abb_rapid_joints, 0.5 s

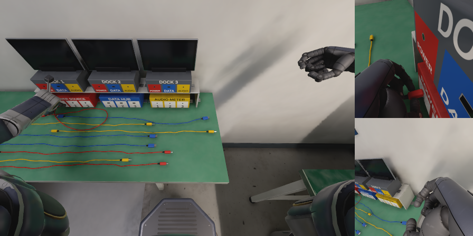R joints 77 81 -60 63 129 -90 2, 476 -382 1140, -16 81 -56, 98 19 0, 11, tips 17 29 107, 18 66 108, 6 43 74, -10 40 66, -22 39 60. L joints 58 77 -112 44 46 -41 122, 609 629 830, 52 1 -85, 3 -100 0, 5, tips 17 -33 106, 18 -61 108, 7 -45 63, -10 -43 56, -22 -42 51. Torso joints 564. Base. Head 0 54. Camera 107 0 1416, 59 0 -81, 0 -100 0
T_ROB_R: MoveAbsJ [76.7,81.0,-60.2,63.0,128.8,-90.4,1.6], vmax, fine, tool0;
T_ROB_R: g_MoveTo 10.9;
T_ROB_R: Set_thumb [17.5,28.7,106.8];
T_ROB_R: Set_index [17.9,65.9,107.5];
T_ROB_R: Set_middle [6.0,43.3,74.3];
T_ROB_R: Set_ring [-9.8,40.2,66.2];
T_ROB_R: Set_little [-21.5,38.9,59.9];
T_ROB_L: MoveAbsJ [58.1,77.2,-111.7,44.0,45.6,-40.7,122.3], vmax, fine, tool0;
T_ROB_L: g_MoveTo 5.4;
T_ROB_L: Set_thumb [16.6,-32.6,106.4];
T_ROB_L: Set_index [18.2,-61.1,108.3];
T_ROB_L: Set_middle [6.5,-44.8,62.7];
T_ROB_L: Set_ring [-9.7,-43.0,55.8];
T_ROB_L: Set_little [-22.1,-42.0,50.6];
Set_torso [564.1];
Set_base [0.0,0.0,0.0];
Set_head [0.1,54.0];

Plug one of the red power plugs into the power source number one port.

T_ROB_R: MoveAbsJ [76.6,81.0,-60.3,62.9,128.7,-90.4,1.6], vmax, fine, tool0;
T_ROB_R: g_MoveTo 11.6;
T_ROB_R: Set_thumb [17.5,28.6,106.8];
T_ROB_R: Set_index [17.6,65.3,107.6];
T_ROB_R: Set_middle [6.0,43.3,74.6];
T_ROB_R: Set_ring [-9.6,40.3,66.4];
T_ROB_R: Set_little [-21.3,39.3,59.9];
T_ROB_L: MoveAbsJ [62.1,78.1,-114.1,49.3,44.2,-39.0,123.3], vmax, fine, tool0;
T_ROB_L: g_MoveTo 4.4;
T_ROB_L: Set_thumb [17.6,-32.6,106.4];
T_ROB_L: Set_index [18.2,-61.2,108.2];
T_ROB_L: Set_middle [6.5,-42.8,72.1];
T_ROB_L: Set_ring [-9.6,-40.8,63.7];
T_ROB_L: Set_little [-21.3,-39.9,57.0];
Set_base [-0.2,0.0,0.0];
Set_head [-0.1,53.8];
